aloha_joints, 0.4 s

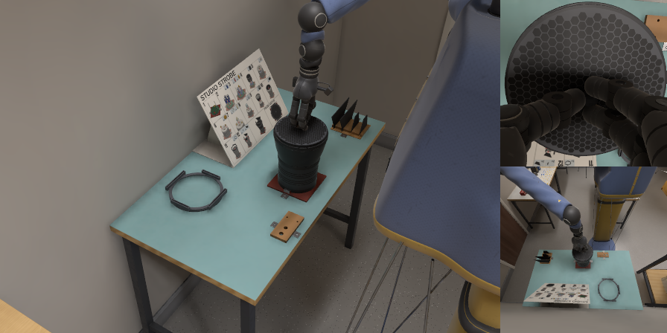R joints 94 62 -116 123 -66 -9 59, 575 -346 1019, 1 8 -100, 0 100 8, 0, tips 0 -10 176, 15 10 178, -15 10 178. Torso joints 920. Base. Camera -36 996 2070, 40 -65 -65, -85 -52 0
[1.635, 1.077, -2.019, 2.151, -1.154, -0.158, 1.027, 0.00, 0.000, -0.010, 0.176, 0.015, 0.010, 0.178, -0.015, 0.010, 0.178, 0.920, 0.000, 0.000, 0.000]

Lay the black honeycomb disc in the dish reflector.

[1.620, 1.074, -2.020, 2.142, -1.142, -0.168, 1.019, 0.00, 0.000, -0.005, 0.174, 0.015, 0.008, 0.177, -0.015, 0.007, 0.177, 0.920, 0.000, 0.000, 0.000]
